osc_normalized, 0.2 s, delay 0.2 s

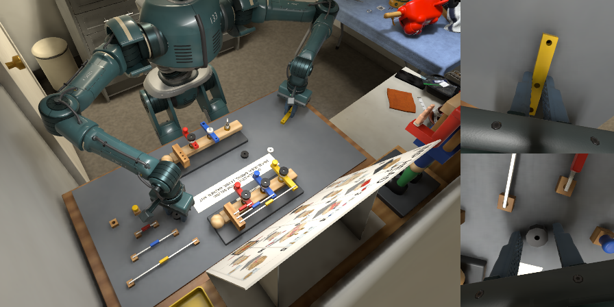R 508 -331 888, 0 0 -100, -86 -50 0, 41. L 384 229 884, 0 0 -100, -93 -36 0, 15. Base. Camera 895 -431 1699, -48 36 -80, 58 82 2

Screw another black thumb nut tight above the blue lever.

[-0.001, -0.002, -0.006, 0.000, 0.000, 0.000, 0.98, 0.000, 0.000, 0.000, 0.000, 0.000, 0.000, 1.00, 0.000, 0.000, 0.000]
